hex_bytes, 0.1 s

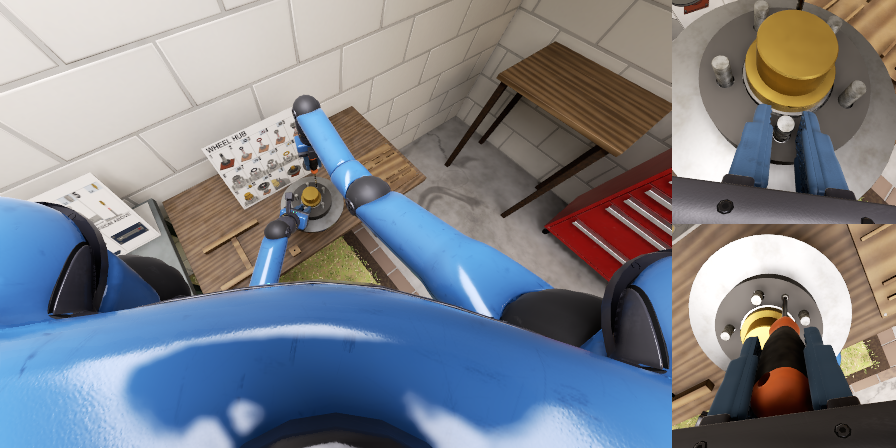R -83 659 528, -1 100 -1, 96 1 27, 33. L -124 785 406, 24 67 70, 95 0 -33, 22. Base. Camera 917, 0 92 40, 100 0 0

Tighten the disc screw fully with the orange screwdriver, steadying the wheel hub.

800800800800800800FFF7ED81E79F800800800E98800800800
